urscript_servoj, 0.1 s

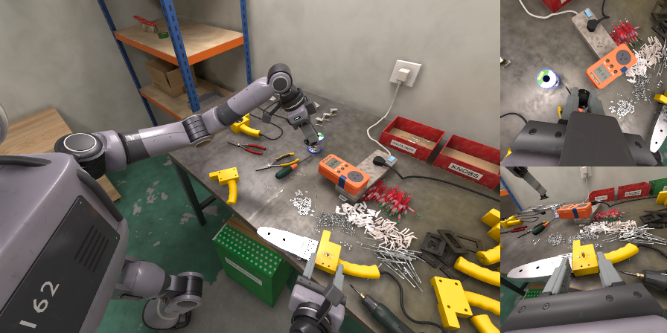R joints 63 15 -74 69 -80 22 -39, 591 81 797, 40 85 -33, 90 -43 -1, 50. L joints 64 42 -23 68 49 -93 -4, 615 441 892, 49 -5 -87, -11 -99 -1, 21. Torso joints 232. Camera 466 -133 1341, -7 71 -70, 100 1 -8
servoj([1.0987, 0.2595, -1.2942, 1.2055, -1.3951, 0.3811, -0.6815]) # right
rq_move(121) # right
servoj([1.1179, 0.7255, -0.4006, 1.1866, 0.8607, -1.6287, -0.0757]) # left
rq_move(199) # left
set_torso([0.232])

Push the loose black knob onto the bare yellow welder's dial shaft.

servoj([1.1014, 0.2594, -1.2973, 1.2057, -1.3983, 0.3817, -0.6794]) # right
rq_move(148) # right
servoj([1.1237, 0.6915, -0.4142, 1.2232, 0.9296, -1.6544, -0.1593]) # left
rq_move(255) # left
